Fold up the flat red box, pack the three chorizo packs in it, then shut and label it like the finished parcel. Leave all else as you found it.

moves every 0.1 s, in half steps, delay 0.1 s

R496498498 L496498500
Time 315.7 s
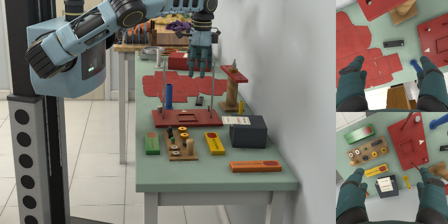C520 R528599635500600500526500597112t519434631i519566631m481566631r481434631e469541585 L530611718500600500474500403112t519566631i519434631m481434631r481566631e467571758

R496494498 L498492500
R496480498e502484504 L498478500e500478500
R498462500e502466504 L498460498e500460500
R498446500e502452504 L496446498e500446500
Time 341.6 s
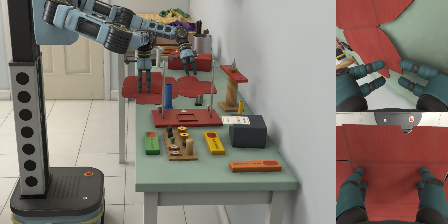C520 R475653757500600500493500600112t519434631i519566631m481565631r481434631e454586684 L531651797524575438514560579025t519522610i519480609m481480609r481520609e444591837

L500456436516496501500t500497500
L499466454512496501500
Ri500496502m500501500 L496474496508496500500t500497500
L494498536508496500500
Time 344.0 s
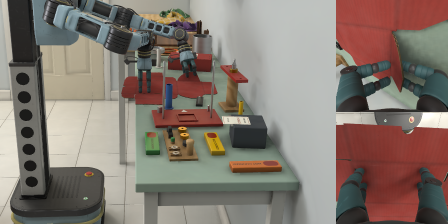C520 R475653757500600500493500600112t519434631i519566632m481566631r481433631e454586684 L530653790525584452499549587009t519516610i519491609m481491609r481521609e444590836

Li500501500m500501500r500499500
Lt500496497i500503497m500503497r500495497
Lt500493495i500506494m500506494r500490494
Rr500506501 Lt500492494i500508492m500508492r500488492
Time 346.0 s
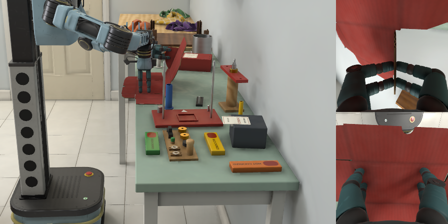C520 R475653757501600500492500600112t518434631i519566631m481566631r481434631e454586685 L509624788588508452546520587000t519511606i519498606m481498606r481513607e397623860

Ri500496502 L586564509503498608500e667348518
Rr500507502 L574566508504498600500e636376478
Rt500504501m500497502 L558562506501500588500
L532538500500500558500
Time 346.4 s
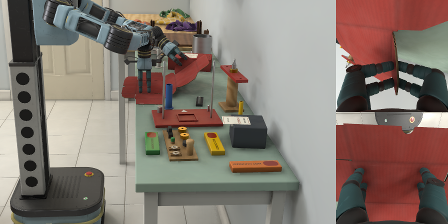C520 R475653757500600500492500600112t519434632i519566631m481567631r481434631e454586685 L525638790563562453522543587000t519511607i519497606m481498605r481513607e431595863

L514516499
L502502498500500508500
Ri500495502
Rt499503501r500506502
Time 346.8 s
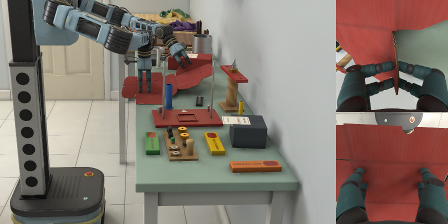C520 R475653757500600500492500600112t519434631i519566631m481567631r481434631e454586684 L526640790555569453517546587000t519511607i519497606m481499605r481513607e434593860

L498500500500504500500t500497498i500505496m500504496r500496497
Ri500495502m500496501r500506502 L491500511496520502500t500499499i500502499m500501499r500499499
L489500519488536503500t500501500i500499500m500499500r500501500
L518498503473532512500t500503500i500497499m500497500r500503500
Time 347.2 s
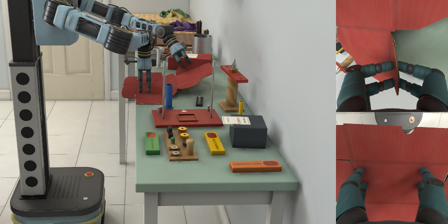C520 R475653757500600500492500600112t518434631i519566631m481567631r481434631e454586685 L525640791549568446525548584001t519512607i519495608m481498605r481514607e433593861

Rt500503501 L553496477461516522500t500505500i500496499m500495501r500504500
L575496448456504525500t500515504i500479501m500477504r500514505
Ri500495502 L561504418467500522500t500524515i500466515m500466517r500527520
R496518498500498498500 L534500406479502515500t500531522i500459524m500457525r500537523
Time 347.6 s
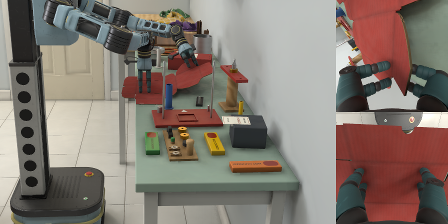C520 R475653757500600500492500600112t519434631i519566631m481566631r481434631e454586684 L535639784536559427523570568030t519526613i519479611m481481611r481526614e442594841

R494516498501500486500 L508458432493504514500t500540518i500457520m500456520r500537518
R490516497500500474500 L490410469501506516500t500531509i500468511m500466511r500525508
R488514497500500466500 L476374493505506520500t500521501r500516501
R486514497500502464500m500498501r500503502 L464362496504508526500t500510499i500492500m500491500e512438541
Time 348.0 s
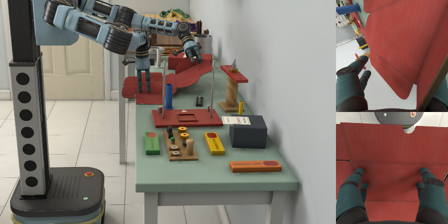C520 R474652757513599501493500600112t518434631i519567631m481564632r481438633e453586682 L535627776528559425519574565112t519567631i519437631m481437632r481562632e446587836

R486516497500502464500m500502499r500497499 L442370494504512532500e510438539
R484516497500502462500i500494502r500495499 L418384493502512540500t500501500
R484516497500502462500r500495498 L390406491499508544500t500498501
R484516497500502462500t502503502e498512504 L374438492499504548500t500496501
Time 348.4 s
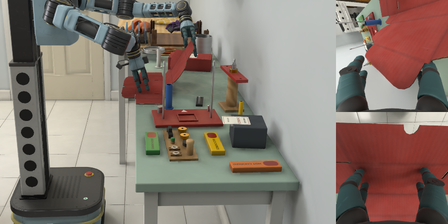C520 R473651757535594502494500600112t516434631i519567631m481565631r481435632e452586680 L522606774510564424506576565112t519571630i519434631m481435631r481566631e446579845

R486518497498502464500m500501500 L370494492501502548500t500496501
R486518497498502464500 L380550491505502544500t500496501e473528548
R486518497498502464500t504503501i500493502 L407598488513502525500t500497501
R486518497498504464500i500493503 L429618488518504505500t500498500
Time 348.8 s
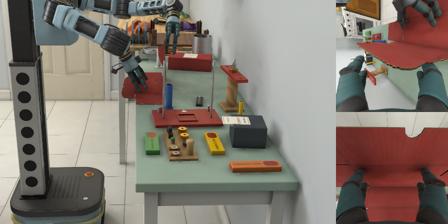C520 R472651757553585503495499600112t515434631i519567631m481566631r481434631e452587681 L503608773495566425489574566112t518567631i519434631m481435631r481566631e442581853

R486518499498504462500i500492503 L442612490517504489500
R486516499498504466500t505502501 L446592493511502483500
L448574497509500481500
Rt506502501i500491503 L454558497507500482500t501502499
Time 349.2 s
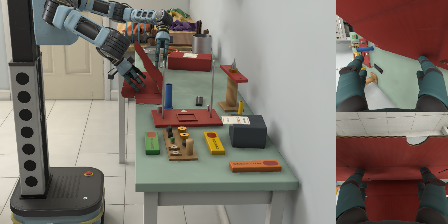C520 R470650757571570504496499600112t515434631i519567631m481566631r481434631e451592684 L491628771499573432496568573112t518564632i519434631m481435631r481566631e436589860

L472534496505500490500
Rt506503501i500492503 L496510498500500500500
R498518498498502504500t507503501i500492503 L530488498495500510500t503505499
L562474502489500513500t503507498
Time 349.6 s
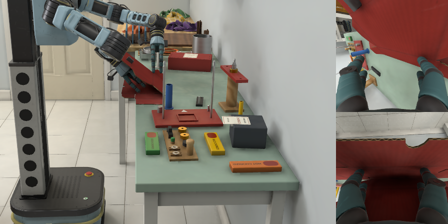C520 R470650757572570504496499600112t516433631i519566631m481566631r481434631e451592684 L490631771501575434498566575112t518562632i519434631m481435631r481566631e435590861

Rt507503501 L587484517487498509500t502507498e531492454
Rt508503501 L596504538490498499500
Rt508504501 L582520569496498492500
L562524594505498490500
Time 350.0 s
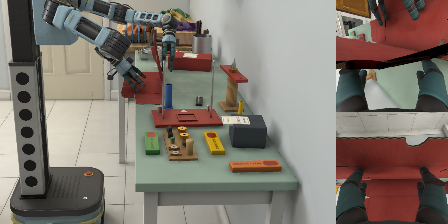C520 R471650757571570503496500600112t518433631i519566631m481566631r481434631e451591684 L505630777499571430496570571112t520569630i519434631m481435631r481566631e439589854

Ri500492504 L551520611514500493500t499498501
L549512615522500495500t499497501
Rt507504501 L542506601522500497500
L533504578518498499500
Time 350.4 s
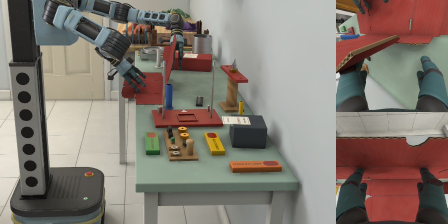C520 R470650757571570504495500600112t518434631i519566632m481566631r481434631e451591684 L513633795501577436499564577112t519567631i519434631m481435631r481566631e440587855

Ri500491503 L519502545512498501500
L511500521
Ri500491502
hold
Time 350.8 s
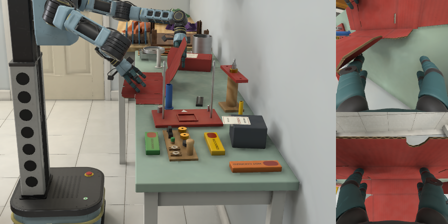C520 R470650757571570504495500600112t518433631i519566632m481566631r481434631e451591684 L516634803502581441498559581112t519566631i519434631m481435631r481566631e441585854

Rt507505501
L498498504t500493500i500507500m500507500r500492500
R496520496 L497494520502500500500t500488500i500512500m500511500r500487501
R496516496 L493490542t500489500m500511500e493488524
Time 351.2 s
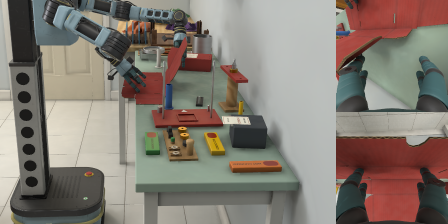C520 R471650757571570503495500600112t519433631i519566631m481566631r481434631e451591684 L516633804502581442498558581104t519560632i519440632m481440632r481560631e441584854

R496506496 L488484567504500500500t500489499i500510499m500510499r500489499
R496492498500504500500 L477480579508500500500t500489499i500511499m500510499r500489499
R494476498 L450480559510496501500t500489496i500511497m500511498r500489497
R498466496502504502500t505504501 L422484527512492501500t500487488i500512491m500512491r500488489
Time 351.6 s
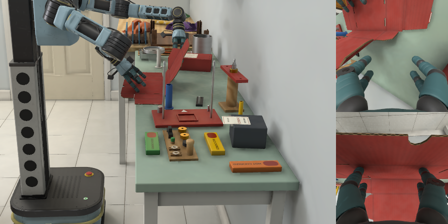C520 R470648757571571502496501600107t524437632i519560633m481566631r481434631e452591684 L512630816502584445497555583076t519545630i519453631m481452631r481547631e436582864

R513470489501502520500t499500500i500503499 L404490502514488501500t500483483i500515485m500514486r500484484
R525482480500502540500t496497500i500507498 L398492490514488501500t500486485i500516484m500516483r500485484
R536492476501502552500t495496499e495456458 L401496482512484503500t500490489i500513486m500513486r500488487e442486557
R538498474501500556500t495497499 L405498476510478505500t500492494i500509490m500510490r500491491
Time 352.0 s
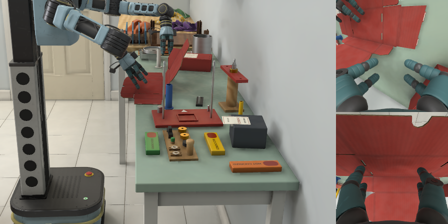C520 R473645754560580501497501600110t523436632i519562632m481566631r481434631e451588681 L498629816506587452491548587044t519529614i519469617m481468617r481531616e427582874

R540500474501500554500 L408504470508470504500t500492496i500508494m500508494r500492495
R540502472501500552500 L410508464508464504500t500497498i500507497m500507496r500496497
R542506474501500548500t499500500 L414514457506456504500t500497499i500503499m500502498r500497499
R542512474499500546500 L419518449506448504500t500499500m500501499
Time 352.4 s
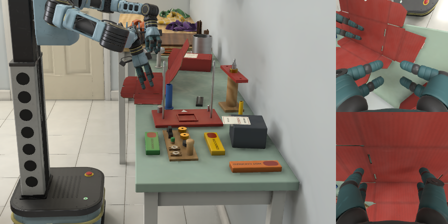C520 R480646749527596500497500600112t519434631i519565632m481566631r481434631e451581675 L480630810514591460470542585027t519522609i519478609m481478609r481523609e415579883

R544514473499500544500 L423520443504442504500t500497499i500503498m500503498r500496498
R542516474500500540500 L426522439502438504500t500499500i500501500m500501500r500499500
R529522480500500528500 L428522437502438504500t500497499i500506498m500505498r500495498
R517528489501500516500 L428522437502438504500t500501501i500500501m500501501r500499501
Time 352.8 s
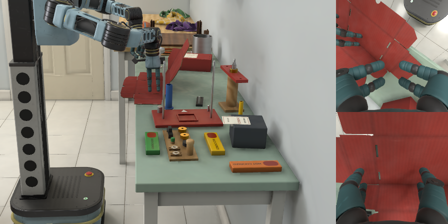C520 R487649745502600500497500600112t518434631i519565632m481566631r481434631e452581678 L468634800525592470440539570023t519519608i519480608m481479608r481520608e415582883

R504528494 L428522439502438502500e540536460
R498526498500500500500 L429524442502436500500r500501501e547544449
R496524500 L437530446500434496500
R498522500 L447540451499434490500
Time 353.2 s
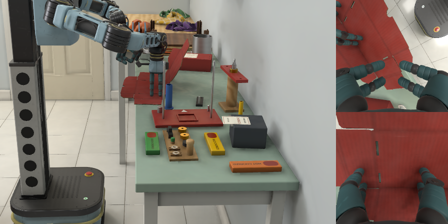C520 R488653745499600500497500600112t518434631i519565631m481566631r481433631e452583679 L457638791533593481420538547024t519520609i519480609m481480609r481520609e420587878

R498520500i500501500 L462552460495434482500
L476558468493438476500
Rt500501501r500502501 L485556475494446474500
L491546481495456478500
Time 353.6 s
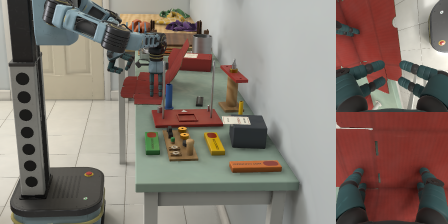C520 R488653745500600501497499600112t518433630i519566631m481566631r481432631e452583679 L451648784550587496414550509024t519520609i519480609m481480609r481520609e425603863

Rt500502501i500501499 L495528490497472486500
Rr500503501
hold
hold
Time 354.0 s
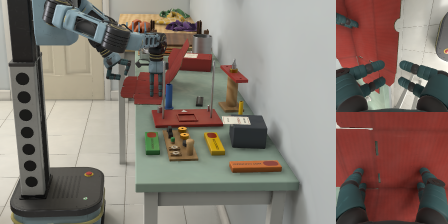C520 R488653745500600500497500600112t519433631i519566631m481566631r481433631e452583679 L450652783555583502417555498024t519520609i519480609m481480609r481520609e424608858

Rt500503501m500499500r500504501 L502506500500502498500
L502534500500504492500e496502502
Ri500501500r500504502 L506560502501504484500e490508503
L526556504501504484500e494504502
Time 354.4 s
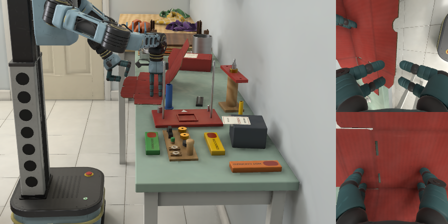C520 R488653745500600500497500600112t519433631i519566631m481567631r481433630e452583679 L450657783559581501419559499024t519520609i519480609m481480609r481520609e424608858

L550528503e504494502
L554488501499502514500e520476505
Rt500503502r500505502 L548458501500500540500e532462506
L548434501499494556500
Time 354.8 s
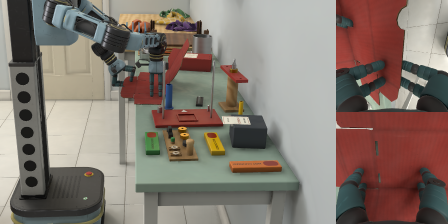C520 R488653745500600500497500600112t519433631i519566631m481567631r481433631e452583679 L458657784555584501416555500025t519521609i519480609m481480609r481520609e426605859

Rm500498501 L558426504498484562500
L572446504494466568500t500498499
Rt500504501r500505502 L582474503490452568500r500497498
R494518498i500500501 L580502499491462542500t500495497
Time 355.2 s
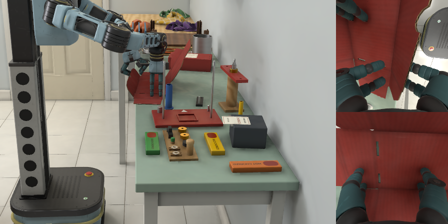C520 R489653745500600500498500600112t519433631i519567630m481567631r481433631e452583679 L467649785523597504404524488028t519524611i519479609m481480609r481521610e431601857

Ri500499501r500506502 L570518498497482512500
Ri500498501 Lt500495498
Rm500497502 L512506499502502492500t500495498
Ri500497501 L472490498503514488500t500497498i500501499m500501499
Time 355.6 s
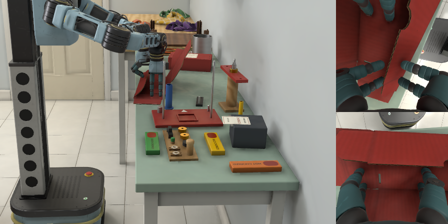C520 R489653745500600500498500600112t519434631i519568630m481567630r481433631e452583679 L477651785512599503404512476027t519522609i519479609m481479610r481520609e435600851

Ri500496502m500496502 L440476496503528482500t500497498i500504498m500505497r500496499e488492533
Rr500506502 L419462489501538478500t500499501i500501500m500501500r500500501
L415452487501546476500m500499501
Rt500502501i500495502m500495502 L429452512504558492500i500498501m500498501r500502501
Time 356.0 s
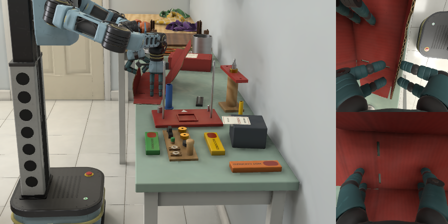C520 R489653745500600500498500600112t519434631i519568631m481567631r481434631e452583679 L467646783523597501403523493022t519520608i519481608m481482608r481518609e433599855

L447462549513572509500
Ri500494502 L463492588521586519500i500499500
L471522610525598518500
L472540625527604516500
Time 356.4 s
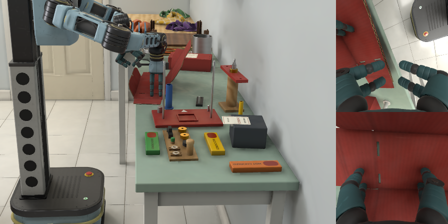C520 R489653745500600500498500600112t519434631i519567631m481567631r481433631e452583679 L457642795519598498413518545024t519520609i519480609m481480609r481520609e427592869

Ri500494502m500495502r500507503 L472542625527606516500
Rm500495501 L473536607525592514500
Ri500494502 L479528583519572511500
Ri500494502m500495501 L487516549512542507500
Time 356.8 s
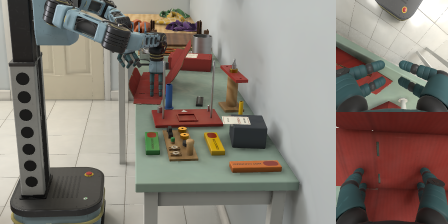C520 R489653745500600500498500600112t519433631i519567631m481566631r481433631e452583679 L453649815512599504451503587024t519520609i519480609m481480609r481520609e415586882

Rr500508503 L495506522506520504500
Ri500493502 L498502504
Rt500504501m500495502r500509503
hold
